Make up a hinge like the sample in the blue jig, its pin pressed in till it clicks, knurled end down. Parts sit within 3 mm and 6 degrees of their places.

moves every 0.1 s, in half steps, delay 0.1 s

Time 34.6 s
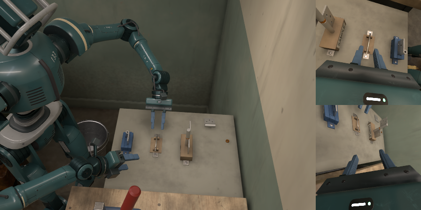C546 R481757428570554547559419506062e383710359 L504777484496573432400501508031e468719584

L498542473
L499532482500500500500
L498522486
L499512492
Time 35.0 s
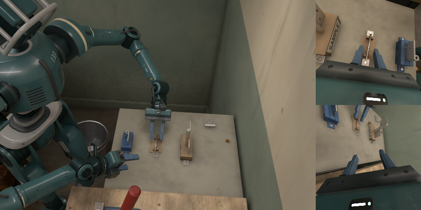C546 R481757428570554547559419506062e383710359 L504786479495573432400501508031e470725579

hold
hold
L500500500500500500470
hold
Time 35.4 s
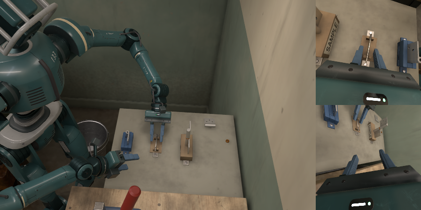C546 R481757428570554547559419506062e383710359 L504787478495573432400501508031e470726578

hold
hold
hold
hold
